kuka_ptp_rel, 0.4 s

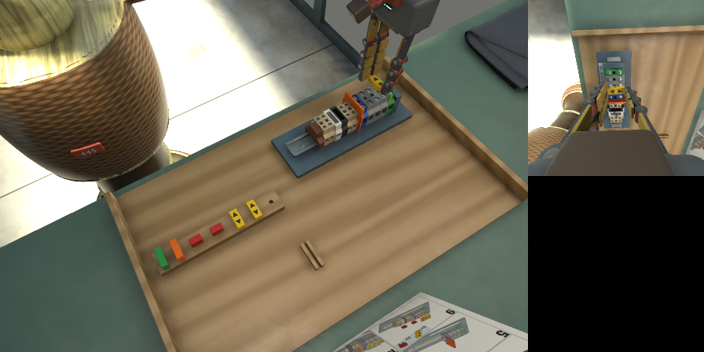R joints -62 28 29 77 0 46 -39, 332 571 137, 0 -1 -100, 98 19 0, 35. Torso joints 261. Camera 738 235 644, -48 12 -87, 33 94 -5

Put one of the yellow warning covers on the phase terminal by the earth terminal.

PTP_REL {A1 -0.85, A2 1.56, A3 -0.14, A4 -1.34, A5 0.05, A6 -0.12, A7 0.82}
GRIP(24.5)
